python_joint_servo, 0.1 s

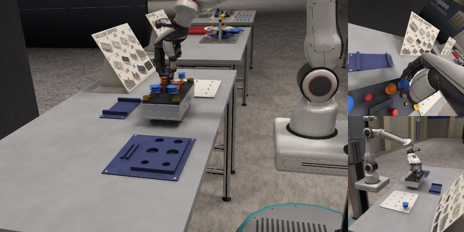R joints -2 -2 111 -51 58 50, 597 -65 130, 0 1 -100, 70 -71 0, 29, tips 21 40 176, 34 90 179, 9 91 178, -15 60 80, -31 59 72. Torso joints 374. Base. Camera 251 1203 468, 23 -90 -37, -97 -23 -4
arm.servo_j([-0.032, -0.031, 1.940, -0.884, 1.008, 0.878])
arm.gripper.move(0.029)
arm.move_thumb(0.021, 0.040, 0.176)
arm.move_index(0.034, 0.090, 0.179)
arm.move_middle(0.009, 0.091, 0.178)
arm.move_ring(-0.015, 0.060, 0.080)
arm.move_little(-0.031, 0.059, 0.072)
torso.move(0.374)
base.move(0.000, 0.000, 0.000)

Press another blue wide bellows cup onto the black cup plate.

arm.servo_j([-0.031, -0.024, 1.954, -0.889, 0.985, 0.902])
arm.gripper.move(0.014)
arm.move_thumb(0.025, 0.070, 0.167)
arm.move_index(0.031, 0.073, 0.173)
arm.move_middle(0.009, 0.077, 0.172)
arm.move_little(-0.030, 0.059, 0.073)
